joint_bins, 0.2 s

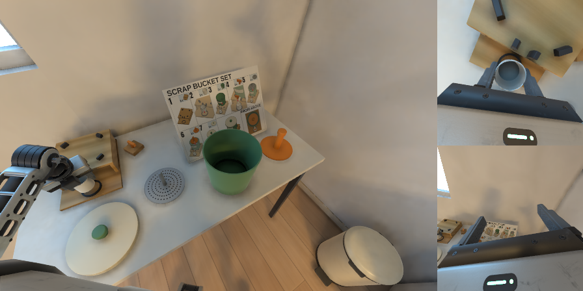R joints 83 54 -15 126 -100 77 7, 390 -180 684, 81 58 -7, 55 -72 43, 110. L joints -16 38 22 105 -151 85 42, 329 513 70, 21 25 -95, 77 -64 0, 53. Torso joints 469. Base. Head 9 49. Camera 117 12 580, 65 10 -75, 15 -99 0

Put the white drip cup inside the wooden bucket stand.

127 128 128 128 128 128 128 255 130 131 120 117 128 117 130 104 129 128 128 128 128 128
